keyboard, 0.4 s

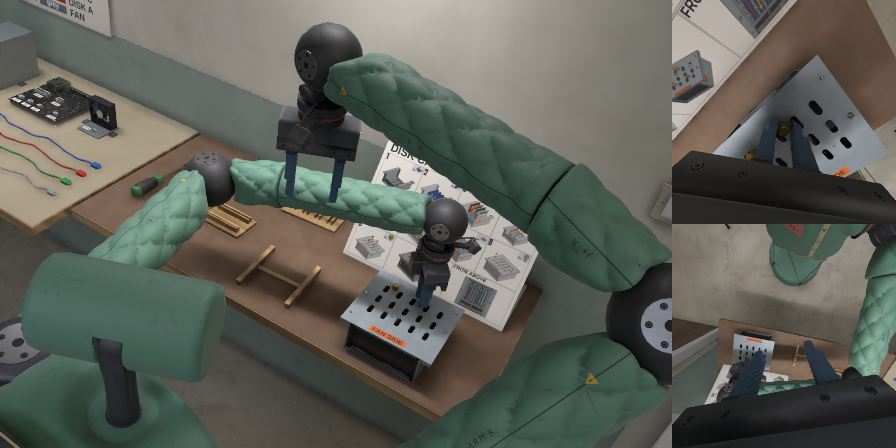R 36 552 785, 0 100 0, -100 0 10, 54. L 308 939 982, 0 100 0, 6 0 -100, 20. Base. Camera 1034, 8 61 79, 99 -13 0

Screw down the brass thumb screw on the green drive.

L> q39
